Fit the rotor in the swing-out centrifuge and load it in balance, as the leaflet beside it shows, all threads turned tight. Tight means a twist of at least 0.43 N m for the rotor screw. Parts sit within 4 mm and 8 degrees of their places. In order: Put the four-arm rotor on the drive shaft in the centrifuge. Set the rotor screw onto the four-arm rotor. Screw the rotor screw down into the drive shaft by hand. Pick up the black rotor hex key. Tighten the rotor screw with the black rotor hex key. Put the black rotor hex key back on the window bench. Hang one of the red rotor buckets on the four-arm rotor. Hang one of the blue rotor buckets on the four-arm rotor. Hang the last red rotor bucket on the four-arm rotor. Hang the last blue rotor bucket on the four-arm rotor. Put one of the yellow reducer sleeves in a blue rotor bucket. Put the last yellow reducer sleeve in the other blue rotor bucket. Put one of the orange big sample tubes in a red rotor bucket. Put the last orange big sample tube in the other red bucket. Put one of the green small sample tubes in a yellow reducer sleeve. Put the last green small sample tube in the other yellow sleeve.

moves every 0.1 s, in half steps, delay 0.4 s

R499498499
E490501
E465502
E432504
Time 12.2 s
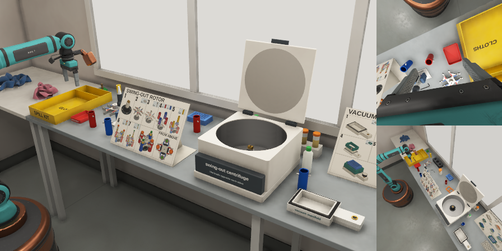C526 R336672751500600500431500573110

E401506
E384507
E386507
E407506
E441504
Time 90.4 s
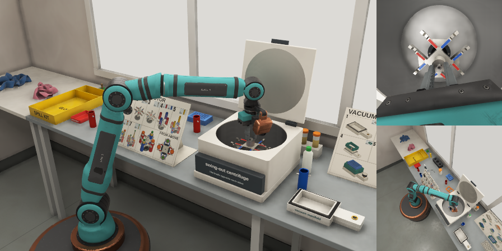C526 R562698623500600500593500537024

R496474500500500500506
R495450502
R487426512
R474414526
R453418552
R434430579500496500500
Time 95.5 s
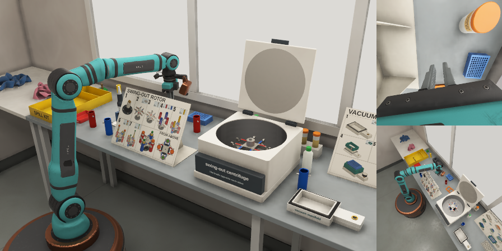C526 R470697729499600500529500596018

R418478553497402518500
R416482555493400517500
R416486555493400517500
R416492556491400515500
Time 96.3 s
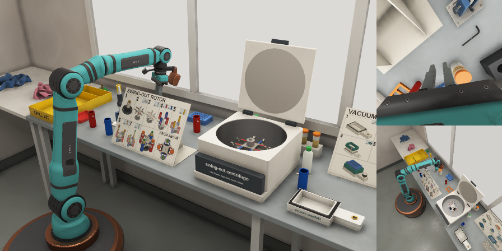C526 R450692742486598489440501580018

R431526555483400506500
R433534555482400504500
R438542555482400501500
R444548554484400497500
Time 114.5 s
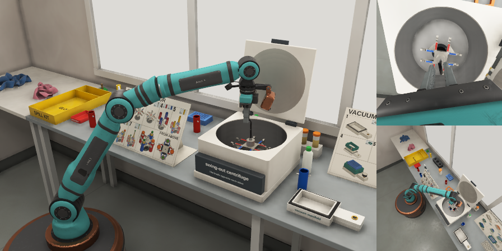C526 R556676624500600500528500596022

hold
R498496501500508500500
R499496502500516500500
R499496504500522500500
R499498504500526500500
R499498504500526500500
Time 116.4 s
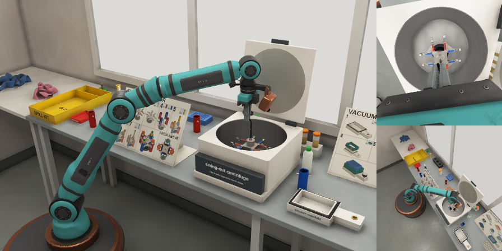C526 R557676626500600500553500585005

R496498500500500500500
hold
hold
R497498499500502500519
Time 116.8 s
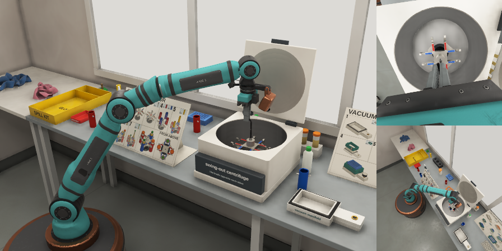C526 R557676626500600500550500586005

hold
hold
hold
R496492500
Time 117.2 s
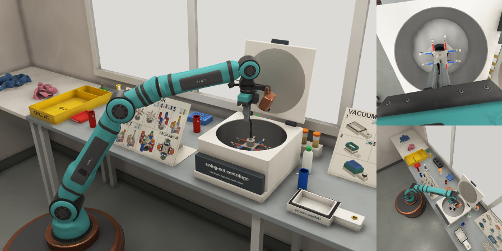C526 R557676626500600500550500587005

R496476500499498498500
R496458498498494497500
R497448490495480487500
R497446479491466477500
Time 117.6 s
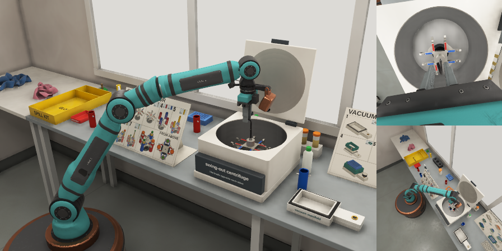C526 R557676626500600500551500586024

R495454466487448464500
R494464456486434453500
R494478453489424444500
R494492452494420439500
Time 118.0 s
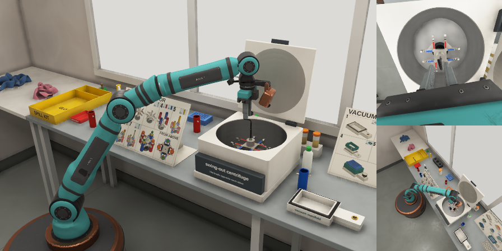C526 R557670624505600498543500590024

R496504458501418437500
R498514466508416435500
R499522478515418437500
R498528488520418438500
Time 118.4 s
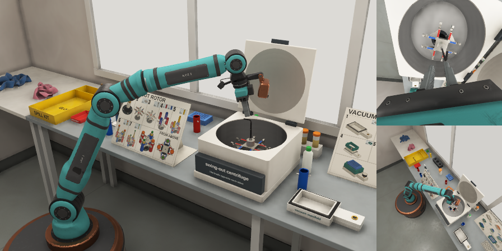C526 R557666619528596498512499599024

R499532498527420443500
R501534507533422447500
R503532515535428453500
R504528522535434461500
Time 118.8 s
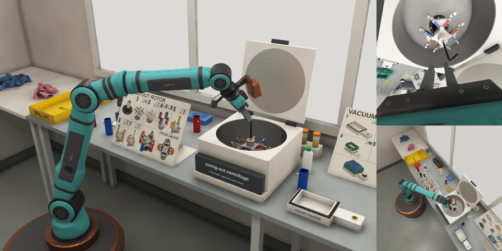C526 R557669614553582521467497594024

R506522527531448471500
R509518530524462479500
R514518535515476487500
R516518535
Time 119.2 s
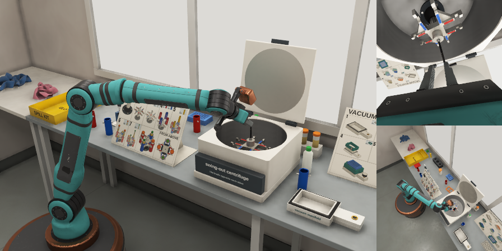C526 R557675616556561556431498572024

R512512528
hold
hold
hold
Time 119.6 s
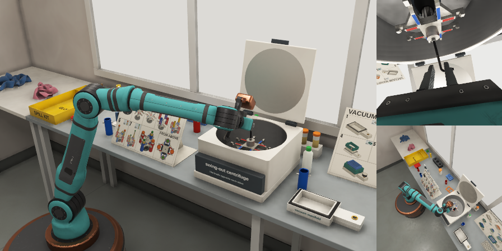C526 R559679620549547573418499557024

hold
R497498499500500500476
hold
hold
hold
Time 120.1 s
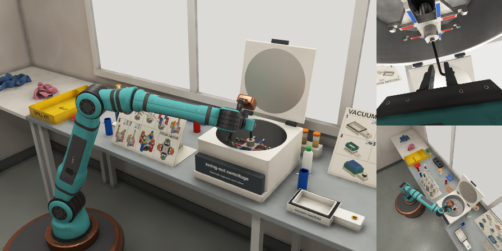C526 R561680623549546574417499555024

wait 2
R496476501498500501500
R493454504495496503500
R482436517484486508500
R467432536476476514500
R444442564464464518500
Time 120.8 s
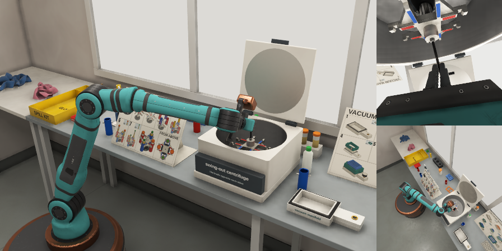C526 R561680623549546574417498555006

R419456592458456520500
R398470615453452518500
R384480627452450515500
R373490634454452513500
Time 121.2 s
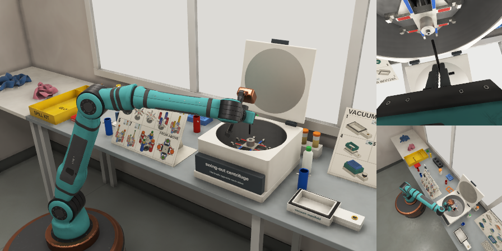C526 R559673625543553574414499551006

R370498636455454510500
R370502636457456508500
R369506635458458503500
R370508634460460501500
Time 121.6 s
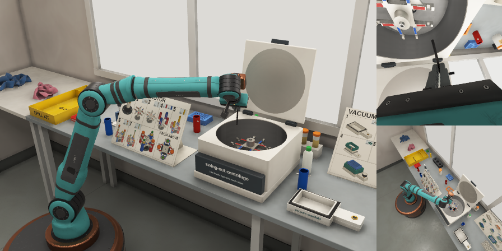C526 R546668641520572566404500529006

R370512634462462500500
R371512633464464498500
R372516630466466496500
R371518630468466495500
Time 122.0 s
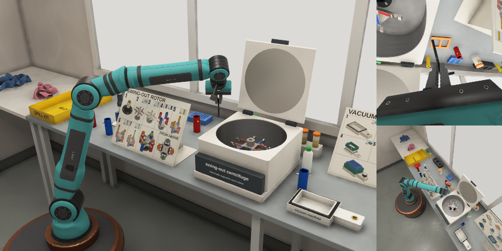C526 R524669665501588547400500503006

R371518629469466494500
R372522629469468492500
R373524628471468491500
R374526629472468490500
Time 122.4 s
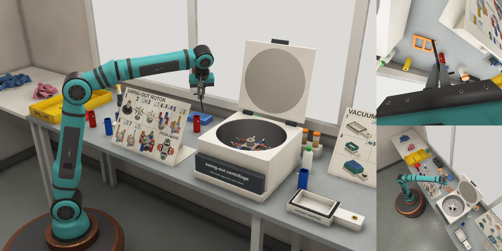C526 R505671685495596528401500484006

R374528627473468487500
R373534628474470488500
R374536627475470487500
R376540625476470486500
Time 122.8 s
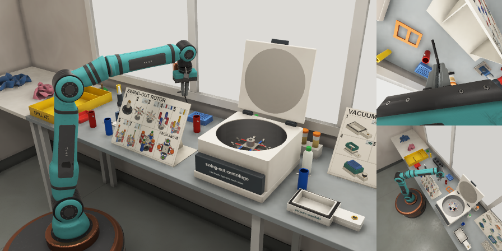C526 R485675705496599510406499467006

R378546626476470485500
R380552625477472484500
R380558623479472484500
R384566619480472484500
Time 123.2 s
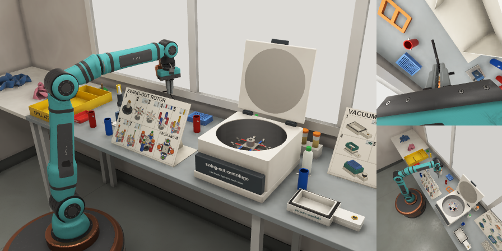C526 R466681725502600495412500452006

R386574617480470483500
R391586610481470482500
R398598605482472481500
R408616592483472481500
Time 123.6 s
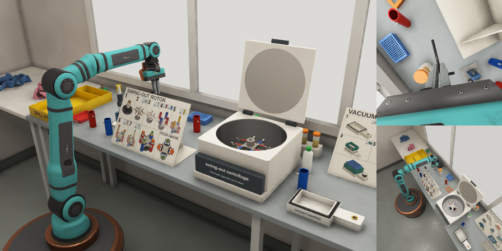C526 R448689745513598483421500439006

R421626580485474481500
R442630558488478484500
R463620537492482488500
R479600519497488492500
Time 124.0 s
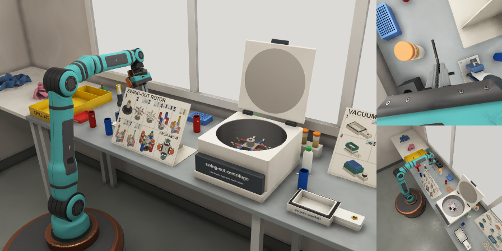C526 R433701760524594477430500428006

R490578507498492497500
R496548501
hold
R499508498
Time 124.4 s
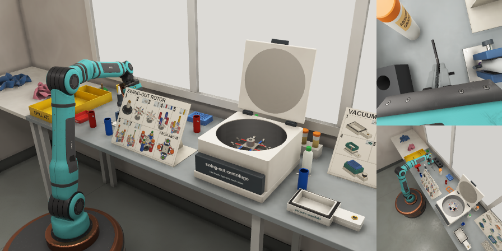C526 R423721771536589473440500420006

hold
hold
hold
hold
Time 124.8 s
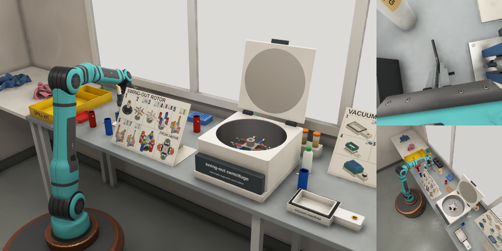C526 R422731773538588473442500418006

hold
R502496496
hold
hold
R502498496
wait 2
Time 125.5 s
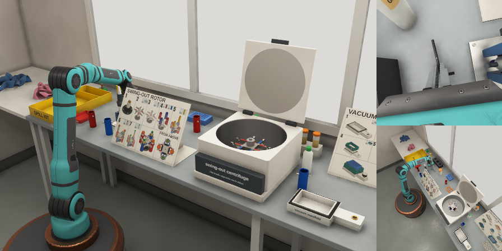C526 R422731773538589473442500418006

hold
R500506497
R499514496
R499518496
R499518498
R499512498
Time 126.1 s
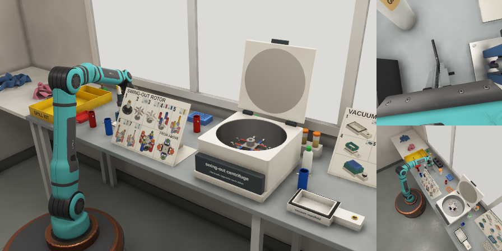C526 R422732772538589473442500418006

hold
hold
R500498497
hold
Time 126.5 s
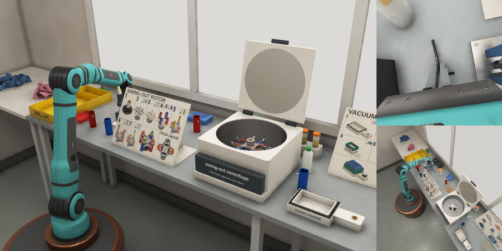C526 R422734772538589473442500418006

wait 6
R500496497500500500540
R500498497500500500540
R499498498500500500540
R499498498500500500521
hold
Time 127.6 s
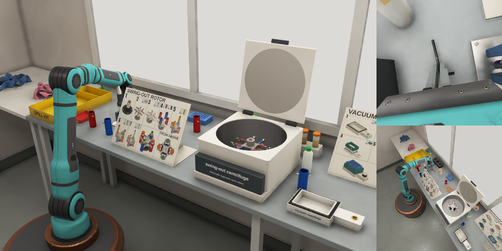C526 R422735772538589473442500418012

R500496497
hold
R500484497
R499468498
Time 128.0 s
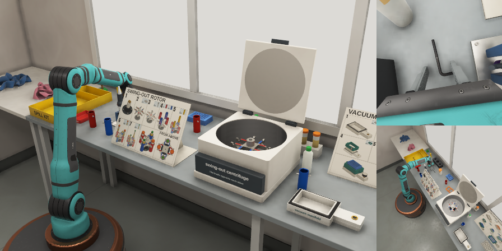C526 R422735772538588473442500418054

R496440498502504499500
R492414496502512499500
R477390492502524499500
R457374489501538502500
R428372483504554505500
R398380475509568508500
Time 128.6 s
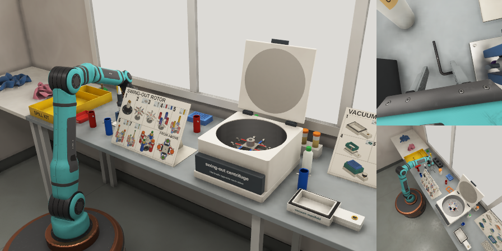C526 R422729772538588473442500419054

R374396465517578511500
R355414456523584513500
R343432447527588513500
R337448441530590511500
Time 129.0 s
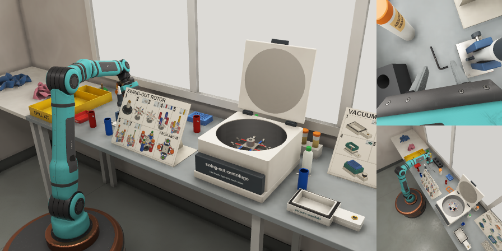C526 R415711771531589467426501433054

R339462434533590508500
R342476429536586504500
R357490427536576502500
R374502428536560498500
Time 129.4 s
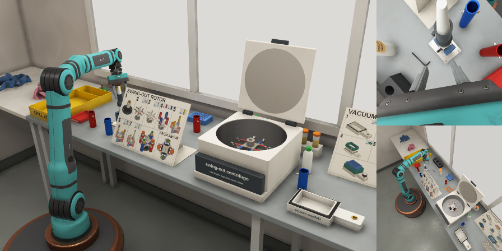C526 R393698765511595470404502471054

R399518438530542497500
R428532451526524497500
R454544466518512498500
R476548480
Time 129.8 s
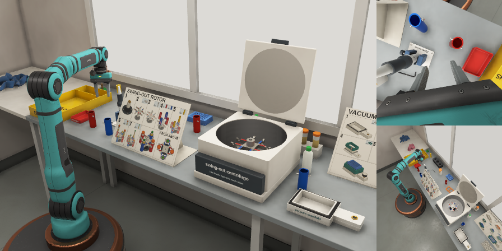C526 R372695756500599483401502510054

R489540491
R494524495
hold
hold
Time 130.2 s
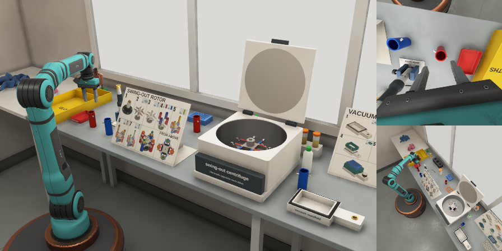C526 R358700747500600499404501529054

hold
R499500498
R499514498
R499530498
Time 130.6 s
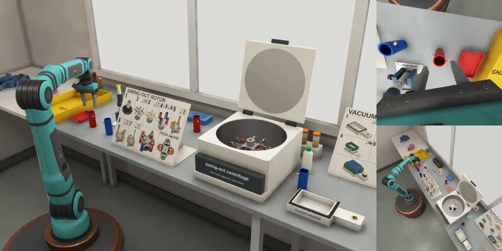C526 R357704747501600500404500529054

R499546498
R499556498
R499552496
R499544496
